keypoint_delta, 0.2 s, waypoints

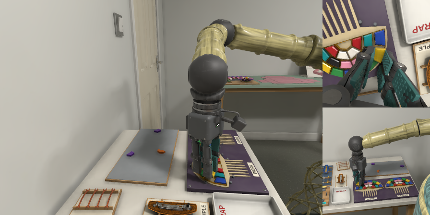R 100 288 430, 0 100 0, -66 0 -75, 17. Camera 338, -1 29 96, 100 4 0

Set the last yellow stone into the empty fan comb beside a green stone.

R500506500497500497503500503
